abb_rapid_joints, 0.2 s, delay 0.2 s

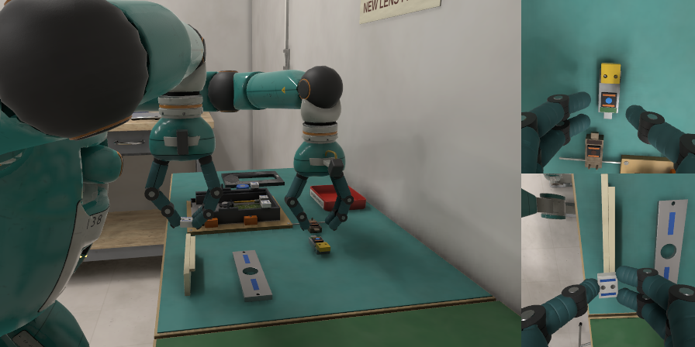R joints 106 80 -59 142 109 -92 83, 322 -188 108, 0 -1 -100, 100 8 0, 14, tips 0 -16 145, 12 15 147, -12 15 146. L joints 114 19 -70 62 -94 94 -109, 547 -82 52, 2 1 -100, -100 -7 -2, 32, tips 0 25 146, 12 -24 147, -12 -24 147. Torso joints 406. Base. Camera 372 -767 324, 10 96 -26, 99 -10 0
T_ROB_R: MoveAbsJ [105.8,80.3,-59.2,141.6,108.7,-92.4,82.7], vmax, fine, tool0;
T_ROB_R: g_MoveTo 14.1;
T_ROB_R: Set_thumb [0.0,-16.0,145.0];
T_ROB_R: Set_index [11.5,15.2,146.6];
T_ROB_R: Set_middle [-11.5,15.0,146.2];
T_ROB_L: MoveAbsJ [114.2,19.1,-69.5,61.8,-93.7,94.3,-109.0], vmax, fine, tool0;
T_ROB_L: g_MoveTo 32.1;
T_ROB_L: Set_thumb [0.0,25.2,145.7];
T_ROB_L: Set_index [11.5,-24.0,146.8];
T_ROB_L: Set_middle [-11.5,-24.1,146.6];
Set_torso [406.3];
Set_base [0.0,0.0,0.0];

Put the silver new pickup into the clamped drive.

T_ROB_R: g_MoveTo 0.0;
T_ROB_R: Set_thumb [0.0,-10.5,142.9];
T_ROB_R: Set_index [11.5,10.8,145.4];
T_ROB_R: Set_middle [-11.5,9.5,144.5];
T_ROB_L: MoveAbsJ [113.0,18.8,-70.2,61.8,-94.4,93.1,-109.1], vmax, fine, tool0;
T_ROB_L: g_MoveTo 32.4;
T_ROB_L: Set_thumb [0.0,25.2,145.8];
T_ROB_L: Set_index [11.5,-24.4,146.9];
T_ROB_L: Set_middle [-11.5,-24.5,146.7];
